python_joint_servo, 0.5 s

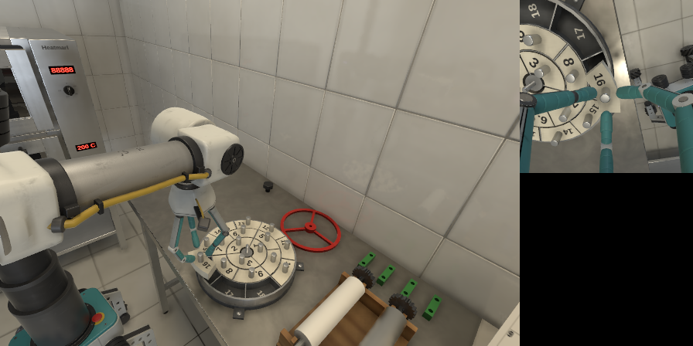R joints 75 119 -81 121 -84 77 58, 252 -493 95, 8 5 -100, -56 83 0, 28, tips 0 -20 200, 18 10 199, -18 10 200. Torso joints 370. Base. Camera 6 -819 543, 70 50 -51, 61 -79 7
arm.servo_j([1.314, 2.071, -1.418, 2.117, -1.461, 1.335, 1.018])
arm.gripper.move(0.028)
arm.move_thumb(0.000, -0.020, 0.200)
arm.move_index(0.018, 0.010, 0.199)
arm.move_middle(-0.018, 0.010, 0.200)
torso.move(0.370)
base.move(0.000, 0.000, 0.000)

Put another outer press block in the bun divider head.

arm.servo_j([1.299, 2.057, -1.457, 2.115, -1.486, 1.287, 1.025])
arm.gripper.move(0.009)
arm.move_thumb(0.000, -0.010, 0.200)
arm.move_index(0.010, 0.006, 0.199)
arm.move_middle(-0.008, 0.005, 0.200)
